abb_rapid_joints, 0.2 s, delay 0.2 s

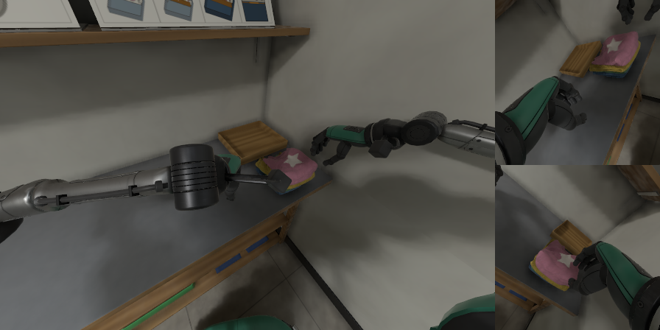R joints 34 95 -29 121 93 -33 -1, 495 -297 967, 21 13 -97, 85 47 25, 28, tips 15 26 124, 21 68 125, 4 68 125, -13 68 122, -28 71 109. L joints 83 31 -78 132 38 -94 80, 412 -24 961, 13 -6 -99, -97 22 -13, 27, tips 15 -26 124, 21 -68 126, 4 -68 125, -12 -68 121, -28 -70 109. Torso joints 225. Base. Head -9 34. Camera 151 -13 1281, 72 -12 -68, -15 -99 2
T_ROB_R: MoveAbsJ [33.6,94.6,-29.2,120.8,92.6,-33.2,-0.8], vmax, fine, tool0;
T_ROB_R: g_MoveTo 27.5;
T_ROB_R: Set_thumb [15.1,25.5,124.4];
T_ROB_R: Set_index [21.2,68.5,125.0];
T_ROB_R: Set_middle [4.3,67.6,124.9];
T_ROB_R: Set_ring [-12.7,68.2,121.9];
T_ROB_R: Set_little [-27.6,70.6,109.4];
T_ROB_L: MoveAbsJ [83.0,31.1,-77.9,131.8,38.1,-94.0,79.6], vmax, fine, tool0;
T_ROB_L: g_MoveTo 27.0;
T_ROB_L: Set_thumb [15.1,-25.9,124.4];
T_ROB_L: Set_index [20.8,-67.7,125.7];
T_ROB_L: Set_middle [4.4,-68.2,125.3];
T_ROB_L: Set_ring [-12.2,-68.5,121.5];
T_ROB_L: Set_little [-27.8,-70.2,109.4];
Set_torso [225.4];
Set_base [0.0,0.0,0.0];
Set_head [-8.6,34.4];

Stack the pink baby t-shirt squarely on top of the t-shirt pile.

T_ROB_R: g_MoveTo 41.4;
T_ROB_R: Set_thumb [66.1,89.6,85.5];
T_ROB_R: Set_index [26.3,137.1,103.2];
T_ROB_R: Set_middle [4.2,146.6,108.5];
T_ROB_R: Set_ring [-16.3,129.1,110.6];
T_ROB_R: Set_little [-36.8,106.1,99.5];
T_ROB_L: g_MoveTo 26.9;
T_ROB_L: Set_thumb [15.0,-25.0,124.2];
T_ROB_L: Set_index [20.7,-68.0,125.6];
T_ROB_L: Set_ring [-12.5,-68.6,121.8];
T_ROB_L: Set_little [-27.2,-70.2,109.7];
Set_head [-8.8,34.4];
